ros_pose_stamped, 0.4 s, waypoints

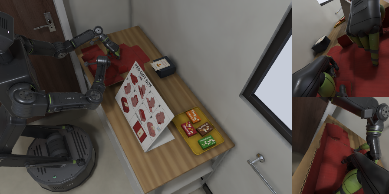R 492 144 14, 3 1 -100, 28 96 1, 68, tips 14 -11 123, 14 100 125, 6 44 73, -10 41 65, -21 39 59. L 606 236 11, 8 -13 -99, -52 84 -15, 28, tips 16 -17 106, 16 -77 108, 6 -44 74, -10 -40 66, -21 -39 60. Base. Camera 234 -984 1188, 29 54 -79, 90 -44 3
right_pose: {position: {x: 0.4917, y: 0.1444, z: 0.0138}, orientation: {x: 0.142, y: 0.990, z: 0.005, w: 0.012}}
right_gripper: {position: 0.0678}
right_thumb: {thumb_x: 0.0142, thumb_y: -0.0109, thumb_z: 0.1233}
right_index: {index_x: 0.0142, index_y: 0.1000, index_z: 0.1254}
right_middle: {middle_x: 0.0062, middle_y: 0.0436, middle_z: 0.0733}
right_ring: {ring_x: -0.0097, ring_y: 0.0406, ring_z: 0.0652}
right_little: {little_x: -0.0210, little_y: 0.0388, little_z: 0.0591}
left_pose: {position: {x: 0.6063, y: 0.2357, z: 0.0111}, orientation: {x: -0.275, y: 0.959, z: -0.073, w: 0.020}}
left_gripper: {position: 0.0278}
left_thumb: {thumb_x: 0.0159, thumb_y: -0.0174, thumb_z: 0.1064}
left_index: {index_x: 0.0161, index_y: -0.0765, index_z: 0.1078}
left_middle: {middle_x: 0.0065, middle_y: -0.0439, middle_z: 0.0741}
left_ring: {ring_x: -0.0100, ring_y: -0.0403, ring_z: 0.0663}
left_little: {little_x: -0.0214, little_y: -0.0391, little_z: 0.0598}
base: {forward: 0.0000, left: 0.0000, turn_left: 0.000}

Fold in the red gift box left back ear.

right_pose: {position: {x: 0.4912, y: 0.1435, z: 0.0048}, orientation: {x: 0.142, y: 0.990, z: 0.002, w: 0.010}}
right_gripper: {position: 0.0646}
right_thumb: {thumb_x: 0.0146, thumb_y: -0.0076, thumb_z: 0.1248}
right_index: {index_x: 0.0151, index_y: 0.1008, index_z: 0.1258}
right_middle: {middle_x: 0.0062, middle_y: 0.0436, middle_z: 0.0734}
right_ring: {ring_x: -0.0098, ring_y: 0.0407, ring_z: 0.0654}
right_little: {little_x: -0.0206, little_y: 0.0387, little_z: 0.0591}
left_pose: {position: {x: 0.5955, y: 0.2769, z: 0.0832}, orientation: {x: -0.247, y: 0.966, z: -0.066, w: 0.026}}
left_gripper: {position: 0.0276}
left_thumb: {thumb_x: 0.0162, thumb_y: -0.0174, thumb_z: 0.1059}
left_index: {index_x: 0.0161, index_y: -0.0765, index_z: 0.1079}
left_middle: {middle_x: 0.0065, middle_y: -0.0439, middle_z: 0.0742}
left_ring: {ring_x: -0.0101, ring_y: -0.0405, ring_z: 0.0662}
left_little: {little_x: -0.0210, little_y: -0.0392, little_z: 0.0597}
base: {forward: 0.0000, left: -0.0001, turn_left: 0.000}
